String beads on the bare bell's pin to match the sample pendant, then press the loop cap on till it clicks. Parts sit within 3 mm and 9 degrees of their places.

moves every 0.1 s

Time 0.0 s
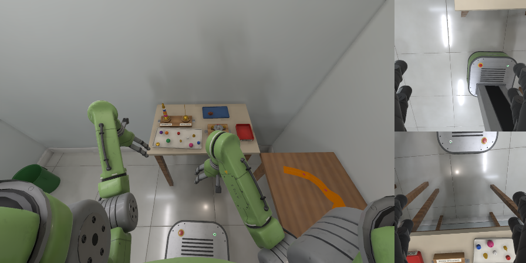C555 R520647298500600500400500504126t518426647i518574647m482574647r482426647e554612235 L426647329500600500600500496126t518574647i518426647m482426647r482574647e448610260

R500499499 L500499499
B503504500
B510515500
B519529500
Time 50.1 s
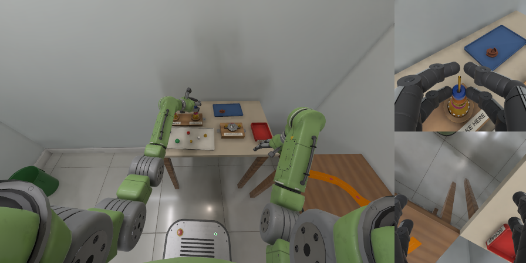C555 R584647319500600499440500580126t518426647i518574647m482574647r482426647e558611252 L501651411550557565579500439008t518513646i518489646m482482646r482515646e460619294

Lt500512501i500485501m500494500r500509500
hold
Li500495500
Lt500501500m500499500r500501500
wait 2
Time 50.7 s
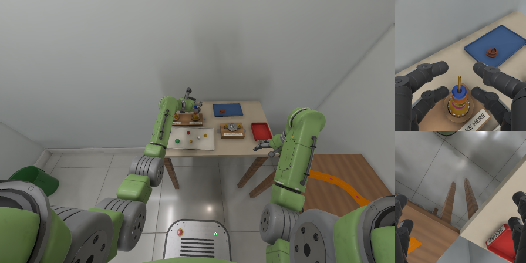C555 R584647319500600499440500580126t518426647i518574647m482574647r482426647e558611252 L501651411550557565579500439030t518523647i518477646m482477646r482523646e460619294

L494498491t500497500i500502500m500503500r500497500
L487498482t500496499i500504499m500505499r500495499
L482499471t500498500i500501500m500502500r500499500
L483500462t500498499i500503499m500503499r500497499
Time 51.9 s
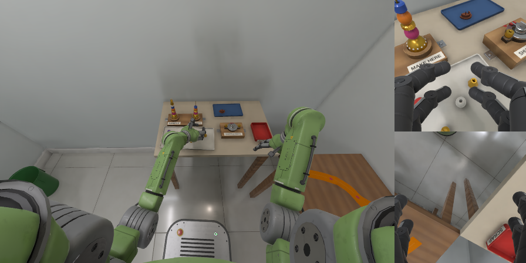C555 R584647319500600499440500580126t518426647i518574647m482574647r482426647e558611253 L505665373544557569584501445024t518520647i518480646m482480647r482520647e457634255

L500511498
hold
hold
hold
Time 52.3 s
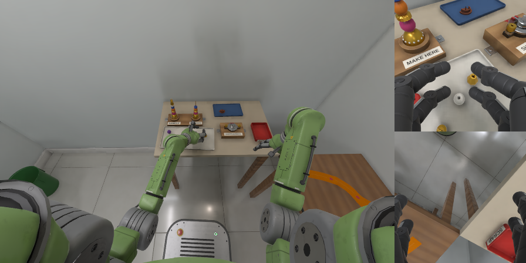C555 R584647319500600499440500580126t518426647i518574647m482574647r482426647e558611253 L505668372544557569584500446024t518520647i518480646m482480647r482520647e456634254

L500505499
L500511499
L499515499
L499515500
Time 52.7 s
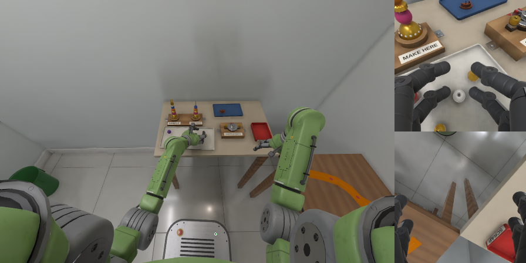C555 R584647319500600499440500580126t518426647i518574647m482574647r482426647e558611253 L505673372544557569584500446024t518520647i518480646m482480647r482520647e457635254

L499513499
L499509499
hold
L500501499
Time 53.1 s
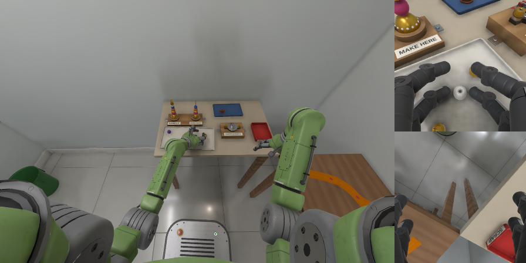C555 R584647319500600499440500580126t518426647i518574647m482574647r482426647e558611253 L505677372544557569584500446024t518520647i518480646m482480647r482520647e457636254

hold
hold
Lt500497500i500502500m500503500r500497500
L499500499t500495500i500508500m500505500r500495500
Lt500495500i500510500m500505500r500495500
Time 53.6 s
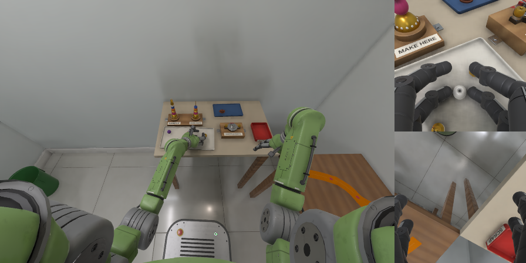C555 R584647319500600499440500580126t518426647i518574647m482574647r482426647e558611253 L505677372544557569584500446018t518517647i518483647m482483647r482517647e457636254

Lt500495500i500505500m500506500r500494500
Lt500495500i500504500m500506500r500494500
Lt500499500m500502499r500498499
Lt500498499i500505498m500506497r500494497
hold
